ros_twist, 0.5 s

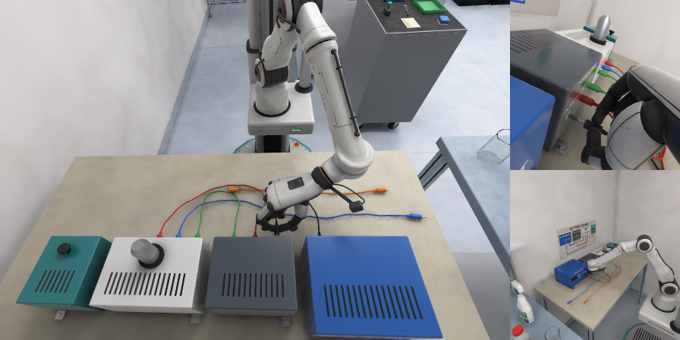R 690 5 897, 31 -25 -92, 6 -96 28, 0, tips 25 51 154, 26 80 156, 9 64 89, -15 61 79, -32 60 72. Base. Camera 955 -2 1564, -58 -7 -81, -3 100 -6

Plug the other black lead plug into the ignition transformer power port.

twist: {linear: {x: 0.024, y: 0.000, z: 0.000}, angular: {x: 0.00, y: 0.00, z: 0.00}}
gripper: {position: 0.000}
thumb: {thumb_x: 0.000, thumb_y: 0.000, thumb_z: 0.000}
index: {index_x: 0.000, index_y: 0.000, index_z: 0.000}
middle: {middle_x: 0.000, middle_y: 0.000, middle_z: 0.000}
ring: {ring_x: 0.000, ring_y: 0.000, ring_z: 0.000}
little: {little_x: 0.000, little_y: 0.000, little_z: 0.000}
cmd_vel: {linear: {x: 0.000, y: 0.000}, angular: {z: 0.000}}
